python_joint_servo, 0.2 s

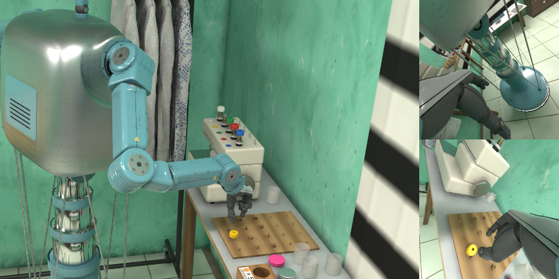R joints -37 35 28 113 56 -48 -19, 282 -454 838, 0 1 -100, 99 11 0, 18, tips 15 24 124, 15 70 125, 6 43 74. L joints -32 76 -25 132 64 -38 -59, 127 261 829, 0 9 -100, 8 99 9, 96, tips 15 12 123, 21 -106 124, 4 -106 125. Torso joints 380. Base. Camera -889 -1500 1752, 64 65 -40, 73 -68 6
right.servo_j([-0.638, 0.617, 0.487, 1.966, 0.974, -0.843, -0.330])
right.gripper.move(0.018)
right.move_thumb(0.015, 0.024, 0.124)
right.move_index(0.015, 0.070, 0.125)
right.move_middle(0.006, 0.043, 0.074)
left.servo_j([-0.557, 1.320, -0.436, 2.302, 1.125, -0.660, -1.028])
left.gripper.move(0.096)
left.move_thumb(0.015, 0.012, 0.123)
left.move_index(0.021, -0.106, 0.124)
left.move_middle(0.004, -0.106, 0.125)
torso.move(0.380)
base.move(0.000, 0.000, 0.000)

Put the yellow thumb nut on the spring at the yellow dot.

right.servo_j([-0.653, 0.612, 0.467, 1.893, 1.027, -0.776, -0.422])
right.move_thumb(0.015, 0.023, 0.124)
right.move_middle(0.006, 0.044, 0.074)
